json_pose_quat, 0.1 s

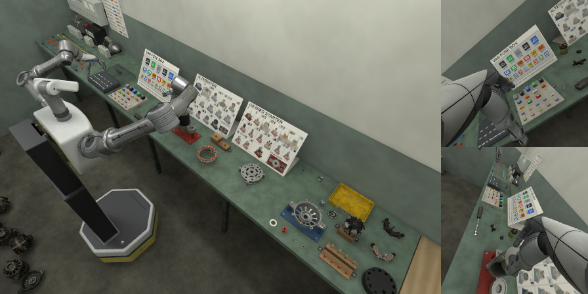R 589 -174 296, 0 0 -100, 42 91 0, 9, tips 17 33 123, 18 69 123, 7 47 80, -11 44 71. L 432 456 305, 0 0 -100, -100 0 0, 104, tips 9 10 133, 25 -112 135, 6 -113 135, -11 -113 131. Base. Camera -96 -1156 1254, 49 44 -76, 68 -73 2
{"right": {"position": [0.589, -0.174, 0.296], "rotation": [0.002, 0.215, 0.977, -0.001], "gripper": 0.009, "thumb": [0.017, 0.033, 0.123], "index": [0.018, 0.069, 0.123], "middle": [0.007, 0.047, 0.080], "ring": [-0.011, 0.044, 0.071]}, "left": {"position": [0.432, 0.456, 0.305], "rotation": [0.001, -0.707, 0.707, -0.001], "gripper": 0.104, "thumb": [0.009, 0.010, 0.133], "index": [0.025, -0.112, 0.135], "middle": [0.006, -0.113, 0.135], "ring": [-0.011, -0.113, 0.131]}, "base": [0.000, 0.000, 0.000]}

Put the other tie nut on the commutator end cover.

{"right": {"position": [0.586, -0.175, 0.303], "rotation": [-0.002, 0.133, 0.991, 0.001], "middle": [0.007, 0.047, 0.079]}, "left": {"position": [0.432, 0.457, 0.305], "rotation": [0.000, -0.707, 0.707, -0.002]}}
